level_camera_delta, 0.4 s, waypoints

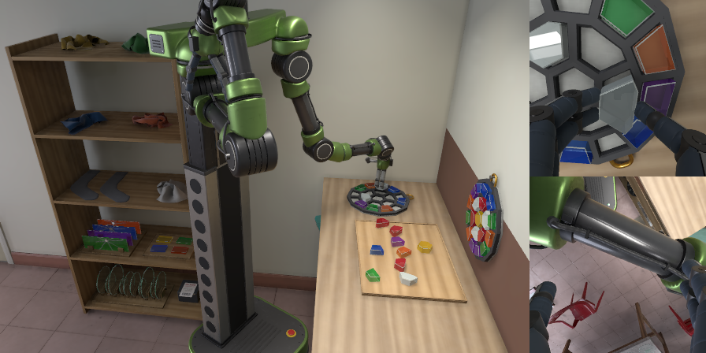R -143 289 1027, 0 100 0, 79 0 -62, 126, tips 0 -75 146, 12 74 147, -12 74 147. L 543 989 1816, 0 100 0, 42 0 91, 33, tips 0 25 145, 12 -25 147, -12 -25 147. Base. Camera 1855, -1 46 89, 100 2 0

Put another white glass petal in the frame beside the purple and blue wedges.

R500500500500500500500 L501525500500500500485t500496499i500504499m500505499 B500500500
